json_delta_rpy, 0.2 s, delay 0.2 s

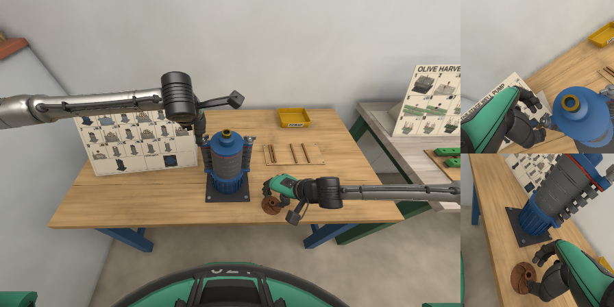R 350 -151 60, 0 0 -100, 76 65 0, 33, tips 14 23 124, 24 71 125, 7 71 125, -10 40 66, -22 39 59. L 454 87 264, -1 0 -100, -99 -15 1, 36, tips 11 -21 124, 24 -72 125, 6 -72 126, -10 -40 66, -22 -40 59. Base. Head 0 49. Camera 97 0 626, 63 0 -78, 0 -100 0

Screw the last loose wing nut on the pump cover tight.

{"left": {"thumb": {"thumb_x": 1.1, "thumb_y": 1.1, "thumb_z": 0.8}}}
